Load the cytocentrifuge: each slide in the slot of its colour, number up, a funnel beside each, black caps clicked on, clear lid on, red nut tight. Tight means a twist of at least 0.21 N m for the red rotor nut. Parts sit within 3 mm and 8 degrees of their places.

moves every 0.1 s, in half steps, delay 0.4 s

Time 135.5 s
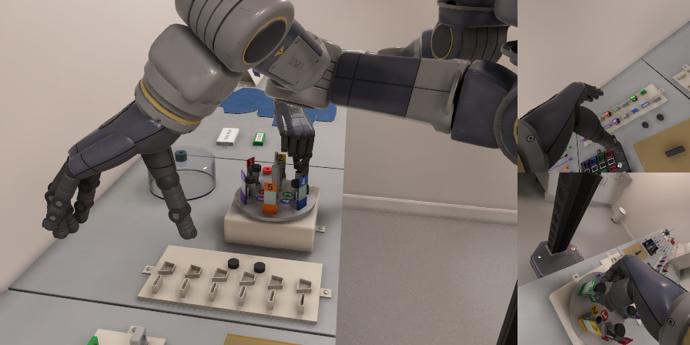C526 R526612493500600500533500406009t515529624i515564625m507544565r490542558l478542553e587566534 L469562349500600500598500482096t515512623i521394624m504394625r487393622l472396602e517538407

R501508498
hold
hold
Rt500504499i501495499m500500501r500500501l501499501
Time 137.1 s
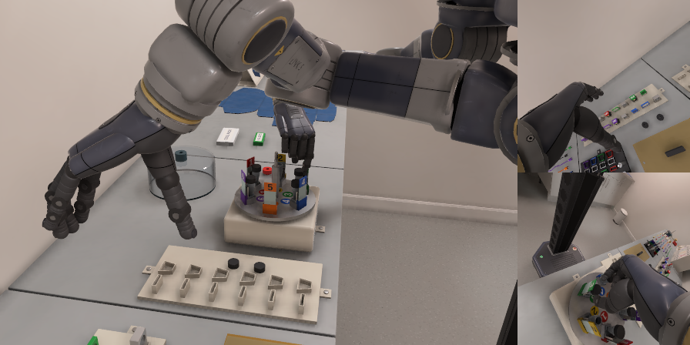C526 R526610492500600500536500407022t515521625i515573626m507543568r490540560l478540555e585566534 L470561349500600500598500482096t515512623i521394624m504394625r487393622l472396602e517538407

R453530395500474500500l500500501e398510441
R458550404498472501500e408518432
R462566411498472501500e419522427
R466582423499472502500e430528423
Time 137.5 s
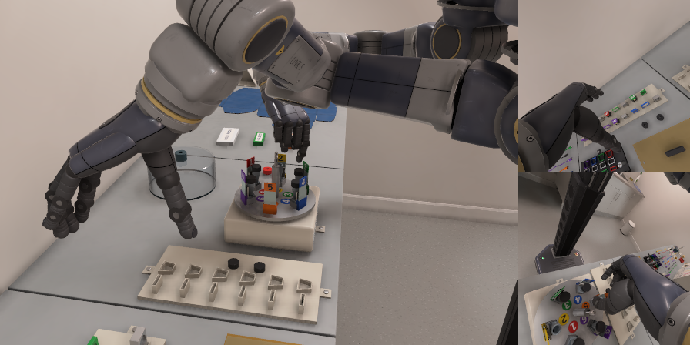C526 R519599477500600501552500415024t515519624i515574626m506543574r490540565l479539558e567555533 L470561349500600500598500482096t515512623i521394624m504394625r487393622l472396602e517538407

R471592434499474503500e442532421
R478600448501474502500e456532424
R487602464501474502500e466534429
R494592479499478502500e479530444
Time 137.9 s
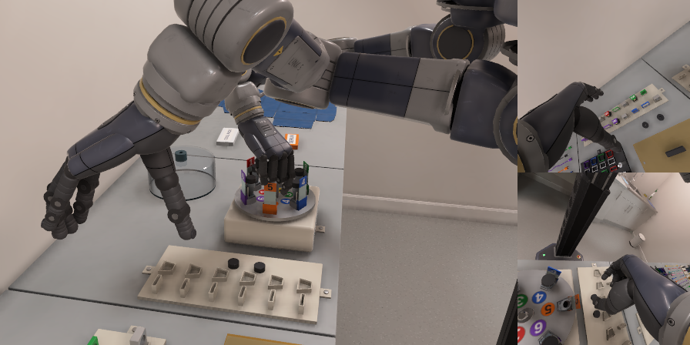C526 R509609455501600500569500428024t515519624i515574626m506543574r490540566l479539559e547558518 L469562349500600500598500482096t515512623i521394624m504394625r487393622l472396602e517538407

R498570492499484502500
R502536499
R502510501
R502500501500500500500
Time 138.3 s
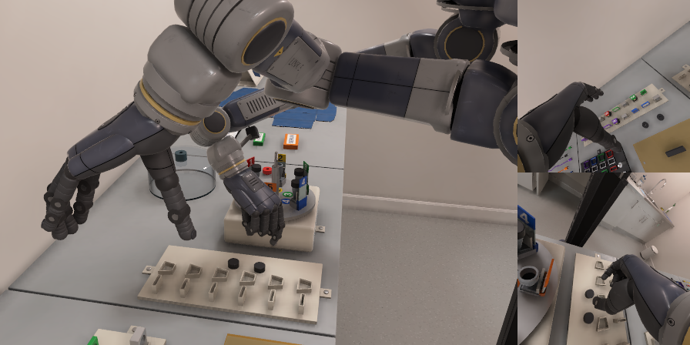C526 R504631443501600501582500443024t515519624i515574626m506543574r490540566l479539559e537566501 L469562349500600500598500482096t515512623i521394624m504394625r487393622l472396602e517538407

R502498499
hold
R502500499t500505500i500495500
R504508499i500494500
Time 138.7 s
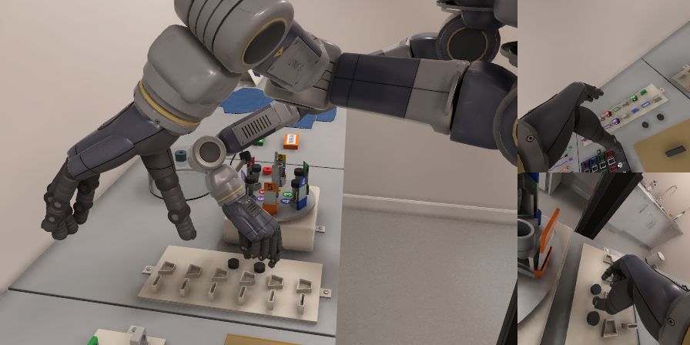C526 R503641442500600500586500449024t515519624i515574626m506543574r490540566l479539559e536569496 L469562349500600500598500482096t515512623i521394624m504394625r487393622l472396602e517538407

R504518501t500505500i500494500
R504518501t500505500i500493500
R502514499t500504500i500493500
Rt500504500i500493500
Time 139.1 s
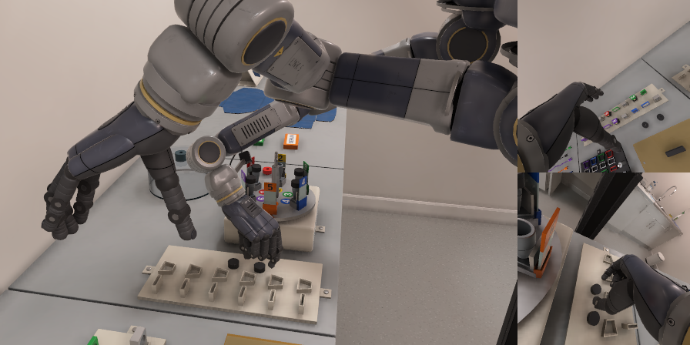C526 R503641442500600500586500449023t515520625i515573626m506543574r490540566l479539559e536569496 L469562349500600500598500482096t515512623i521394624m504394625r487393622l472396602e517538407

Rt500505500i500493500
Rt500502499i500496499
Rt500507498i501492497m500500499r500500499l500500499
Rt501512496i502488495m500500497r500500497l501500497
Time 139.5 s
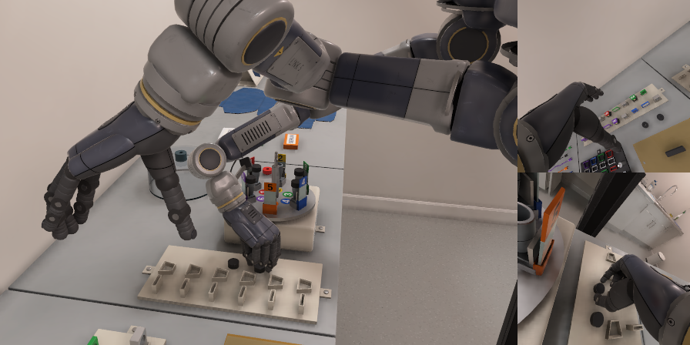C526 R504645442500600500586500449012t515527625i516565626m506543574r490540566l479539559e536571494 L469562349500600500598500482096t515512623i521394624m504394625r487393622l472396602e517538407

R502496501t501514496i502488495
R502482501t501514496i502487496m500500497r500500497l501501497
R503464503500498500500m500500497r500500497l501501497
R505442511500496500500m500500497e496472520
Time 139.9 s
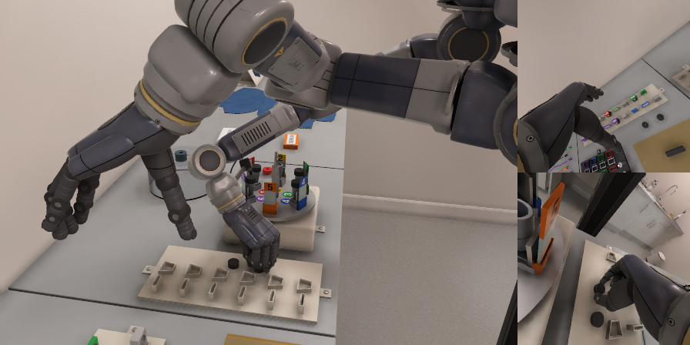C526 R503645442500600500586500449010t515527624i515561626m506543574r490540566l479539559e536571494 L469562349500600500598500482096t515512623i521394624m504394625r487393622l472396602e517538407

R506424521500494500500m500500497r500500497l500500498e499464530
R511412536500492500500e506460540
R513406548500490500500m500500497r499500497l500500498e510458545
R516406558500490500500e514458546
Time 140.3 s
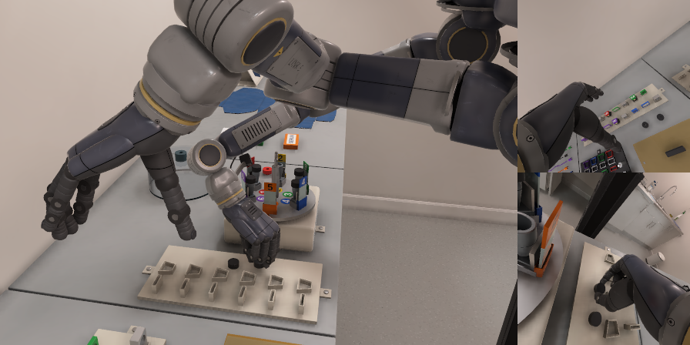C526 R504642442500600500587500450009t515528624i515561625m506544570r491540562l479540555e537570496 L469562349500600500598500482096t515512623i521394624m504394625r487393622l472396602e517538407

R516412566500490500500e519456547
R517420574499490498500m500501497r500501499l500501499e519434549
R520434580501492498500e524418549
R519470567502492499500e519434534
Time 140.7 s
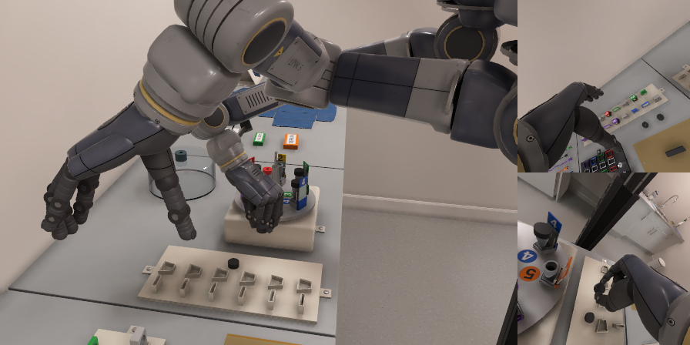C526 R505623450500600500589500455009t515528624i515561626m506544567r490540559l479540553e538561505 L469562349500600500598500482096t515512623i521394624m504394625r487393622l472396602e517538407

R514506552500494500500r500501499l500501499e515462521
R509530529499496498500e506494506
R503536510
R501524498t500513497r500502499
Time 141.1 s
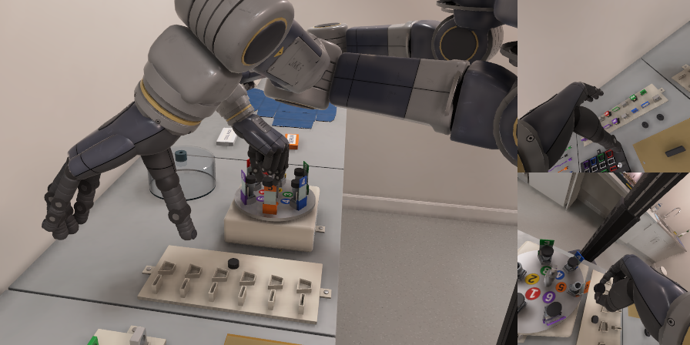C526 R508606466500600500592500462009t515528624i515561626m507545563r490541557l479541551e543547517 L469562349500600500598500482096t515512623i521394624m504394625r487393622l472396602e517538407

R501508498
hold
hold
hold
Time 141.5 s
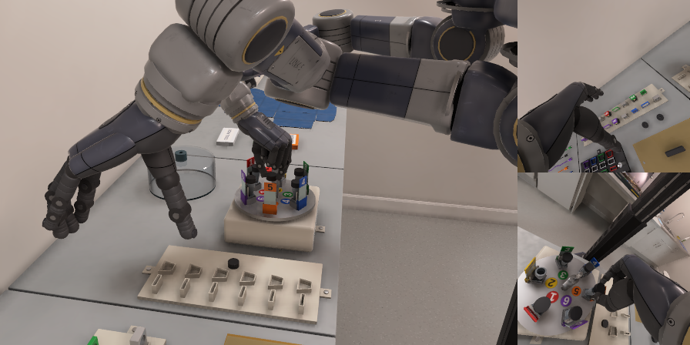C526 R510610474500600499594499465009t515528624i515561626m507545563r490541556l478542551e545544519 L469561349500600500598500482096t515512623i521394624m504394625r487393622l472396602e517538407

hold
R501506498
R503512497
R503514497
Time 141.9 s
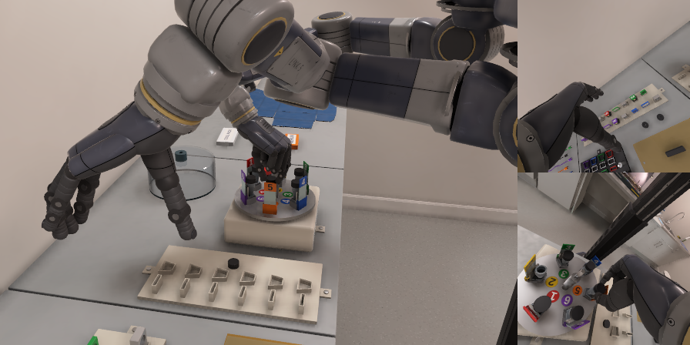C526 R510611473501600500594499465009t515528624i515561626m507545563r490543556l478542550e545545519 L470562349500600500598500482096t515512623i521394624m504394625r487393622l472396602e517538407

R503512497
R503510497
R502510499
hold
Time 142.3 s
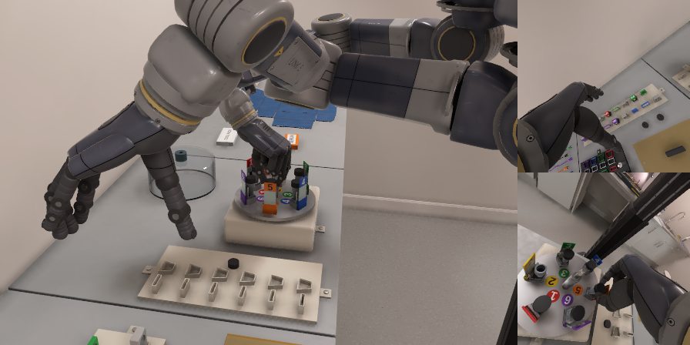C526 R510613473501600500594499465009t515528624i515561626m507545563r490543556l478542550e545545519 L469562349500600500598500482096t515512623i521394624m504394625r487393622l472396602e517538407

hold
hold
hold
hold
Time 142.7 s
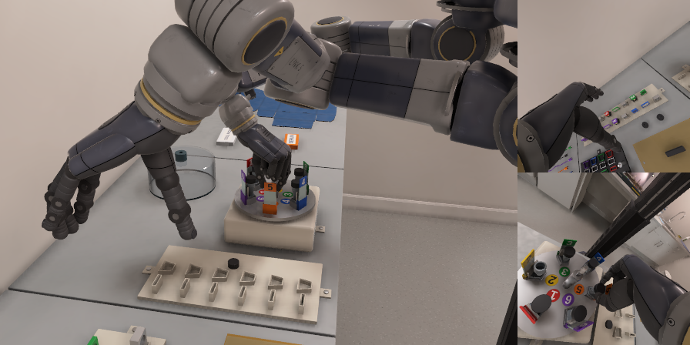C526 R510616473501600500594499465009t515528624i515561626m507545563r490543556l478542550e545547519 L469562349500600500598500482096t515512623i521394624m504394625r487393622l472396602e517538407

R504500501
hold
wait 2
Rt501507498i501493498
R502498499t501500500i500499500
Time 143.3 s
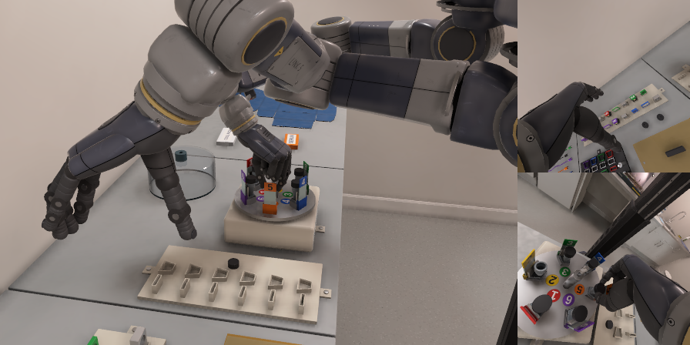C526 R510616473500600500594500465009t515528624i515561626m507545563r490543556l478542550e545547519 L469562349500600500598500482096t515512623i521394624m504394625r487393622l472396602e517538407

Rt500498500i500501500
Rt500498500i500503500
Rt500497500i500504500
R501494498t500493500i500510500m500500502r500499502l500499501
R501478498502502499500t500493500i500510500m500497504r500496503l500499503
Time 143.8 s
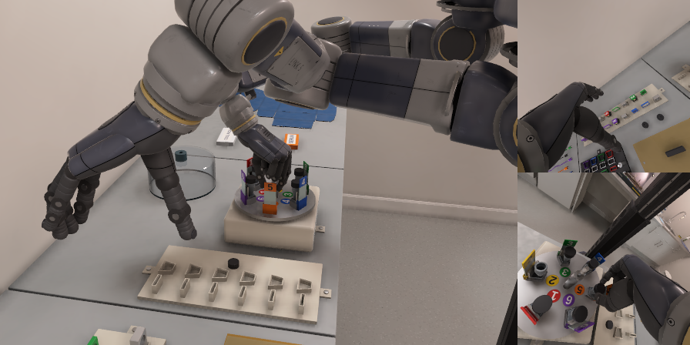C526 R510616473500600500594499465011t515527624i515562626m507545563r490543556l478542550e545547519 L469562349500600500598500482096t515512623i521394624m504394625r487393622l472396602e517538407

R501462498502508499500t500496500m500498508r500499505l501498506e501478504
R497448490501520502500m500499507r500499504l500500504e502474506
R487446479498530501500m500501506r499501505l500499502e501478504
R472478458500540500500m500501504l500500502
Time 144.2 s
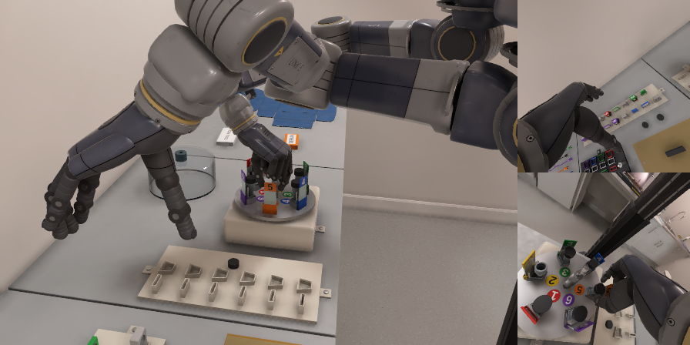C526 R510615473501600500593499464020t515522624i515569626m507545564r490542557l478541551e545547519 L469562349500600500598500482096t515512623i521394624m504394625r487393622l472396602e517538407

R459516441500546500500r500500503
R454550433500550500500r500500502
R454572433500554500500l501500502e483546472
R458586438499558502500r500499501e491546478
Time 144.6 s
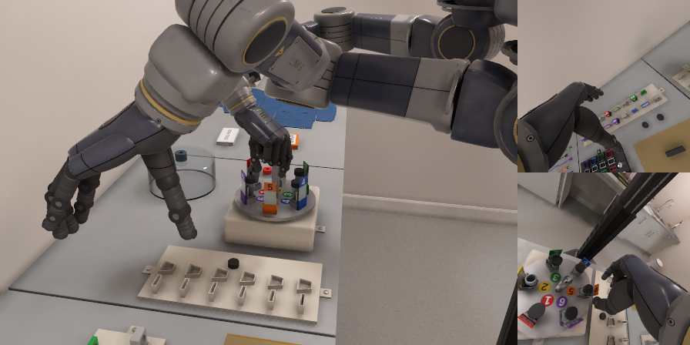C526 R508605470500600500586500449024t515519624i515574626m507543572r490541563l478540556e545542520 L470562349500600500598500482096t515512623i521394624m504394625r487393622l472396602e517538407

R462592445499558502500r500499501
R469592453501556502500l500499501
R474588462501550502500
R484572476499536504500e505536488
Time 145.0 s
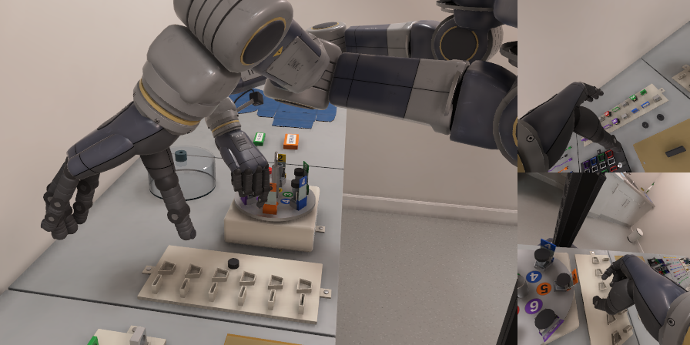C526 R497617456501600500559500420024t515519624i515574626m507543574r490541565l479540558e541549515 L469562349500600500598500482096t515512623i521394624m504394625r487393622l472396602e517538407

R494550487499522504500e506524494
R501526496501512502500
R502508499
hold
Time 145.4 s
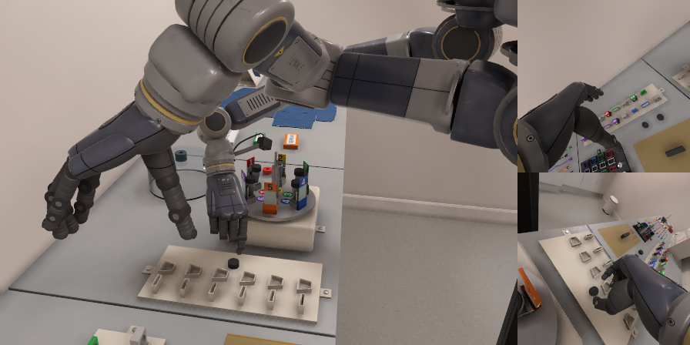C526 R491636446501600500524500403024t515519624i515574626m507543574r490540566l478539559e542561510 L470562349500600500598500482096t515512623i521394624m504394625r487393622l472396602e517538407

hold
R504510499t500504500i499495500
R504520499t500505500i499494500
R502518499t500505500i500493500
R502512499t500504500i500493499
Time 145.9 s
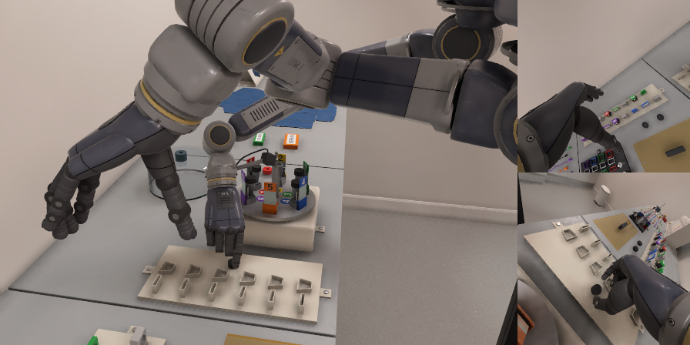C526 R490641445500600500516500401024t515519624i515574626m507543574r490540566l478539559e543564510 L469562349500600500598500482096t515512623i521394624m504394625r487393622l472396602e517538407

R502506499t500504500i501493500
Rt500504500i500494500
Rt500504500i501495500
Rt500500499i500497500
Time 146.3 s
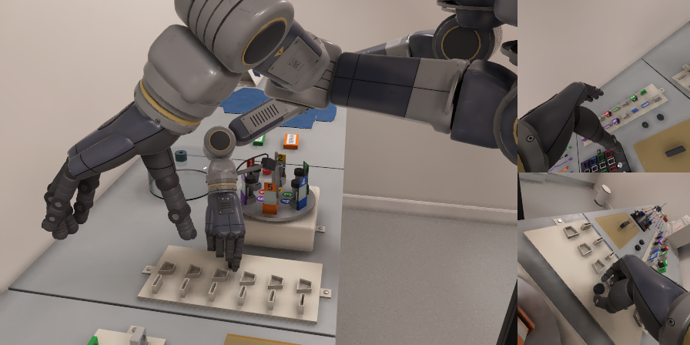C526 R490645445500600500516500401017t515524624i515569626m507543574r490540566l478539559e543566509 L469562349500600500598500482096t515512623i521394624m504394625r487393622l472396602e517538407

Rt500505499i501493498m500500499
R502496499t501510497i502489496m500500497r500500497l501501498
R502482499500496500500t501514497i502487496
R504464501500492500500m500500497r500500497l501501497
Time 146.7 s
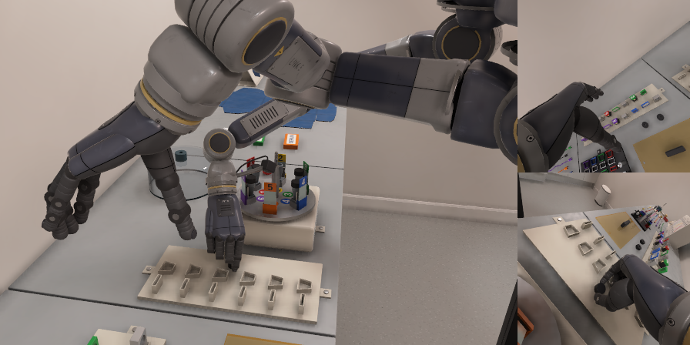C526 R490645445500600500517500401011t515527625i515563626m507543574r490540566l478539559e543567508 L469562349500600500598500482096t515512623i521394624m504394625r487393622l472396602e517538407

R507442510500482500500m500500497r500500497e493466511
R513422521500472500500i502488496m500500497r500500497l501500498e490454514
R519410534500466500500m500500497r500500497l500500498e495450518
R525404547500462500500e500452521
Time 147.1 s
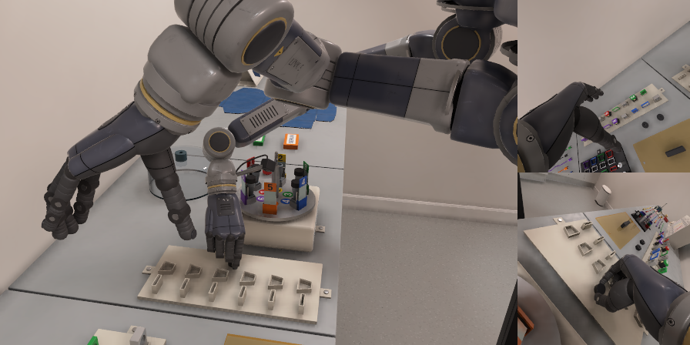C526 R490644445500600500518500402010t515527624i516560625m507544572r490540564l479539558e543566508 L469562349500600500598500482096t515512623i521394624m504394625r487393622l472396602e517538407

R529406560500460500500m500500497r500501497l500500498e505452524
R533412565499458498500e509452522
R536418570499458498500t502513497m500500497r500501498l500501498e511454522
R538424576502460499500e516450524
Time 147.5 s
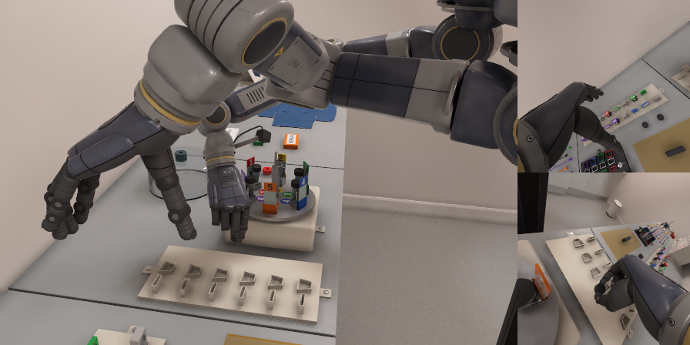C526 R492628450500600500536500407009t515528624i516561626m507544568r490540561l479540555e542557512 L469562349500600500598500482096t515512623i521394624m504394625r487393622l472396602e517538407

R540430582502460499500m500501498r500501498l500501498e522458525
R544438587501458498500e524460524
R545452593499458498500e526458523
R546468595499460498500r499502499l500501499e529442520
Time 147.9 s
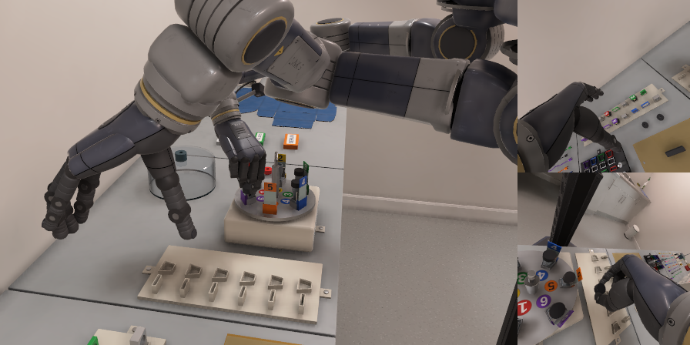C526 R498609464499600499563500422009t515528624i516561626m507544565r490541558l479540553e545546519 L469562349500600500598500482096t515512623i521394624m504394625r487393622l472396602e517538407

R545496591502460499500e526444515
R542528581502462499500e521482512
R528556556502464499500e508512506
R516576531500468500500e491530497
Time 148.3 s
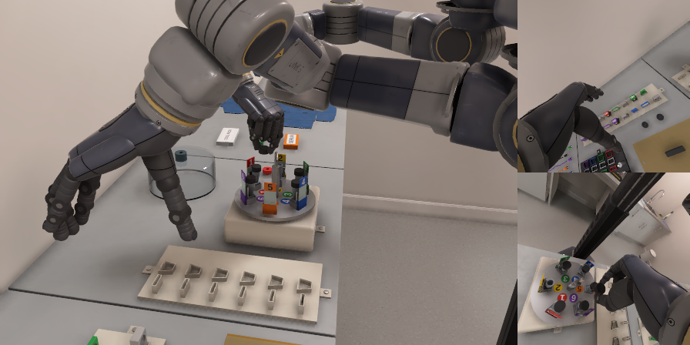C526 R507595483499600500584500445010t515528624i516561626m507545563r490542556l478541551e551537525 L470562349500600500598500482096t515512623i521394624m504394625r487393622l472396602e517538407

R506568513500478500500
R502546501502490499500
R503524497
hold
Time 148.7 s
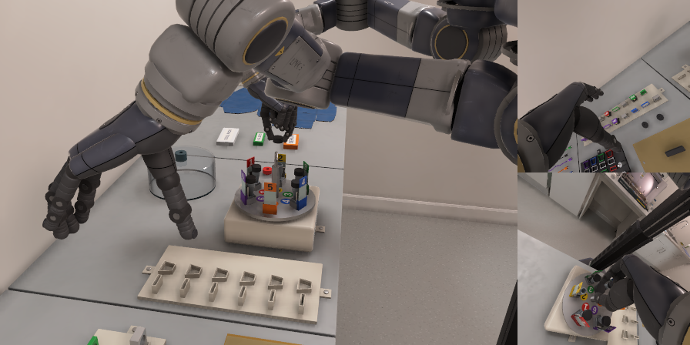C526 R515600501500600500596500472010t515528624i516561626m507545563r490543555l478542550e556531529 L470562349500600500598500482096t515512623i521394624m504394625r487393622l472396602e517538407

hold
hold
hold
hold
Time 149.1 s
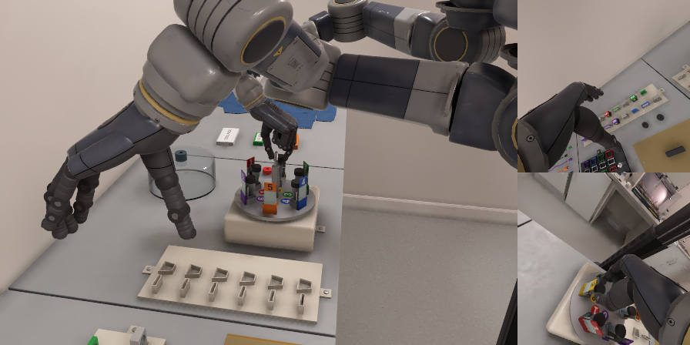C526 R515612503500600500598500482010t515528624i516561626m507545563r490543555l478542550e555536528 L469562349500600500598500482096t515512623i521394624m504394625r487393622l472396602e517538407

R501498497
R501498496
hold
R501498498
hold
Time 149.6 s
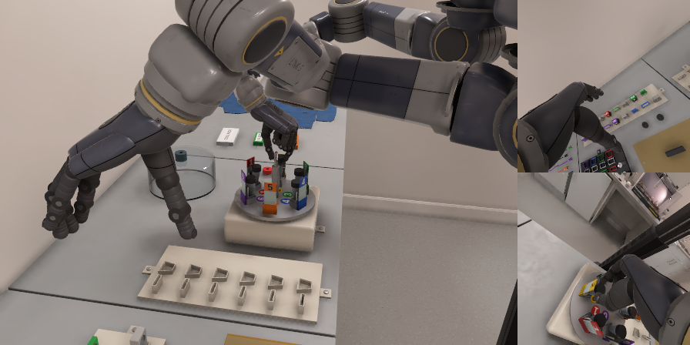C526 R515612503500600500598500482010t515528624i516561626m507545563r490543555l478542550e555536528 L469562349500600500598500482096t515512623i521394624m504394625r487393622l472396602e517538407

hold
R503504497
R505510496
R506512498
R504512499
R502512499
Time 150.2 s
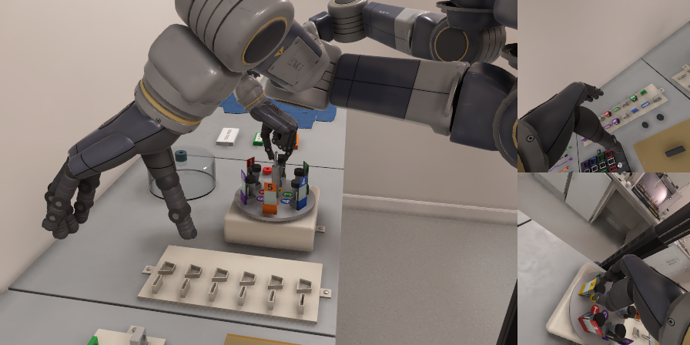C526 R515612503500600500598500482010t515528624i516561626m507545563r490543555l478542550e555536528 L469562349500600500598500482096t515512623i521394624m504394625r487393622l472396602e517538407

R501510498
hold
hold
hold
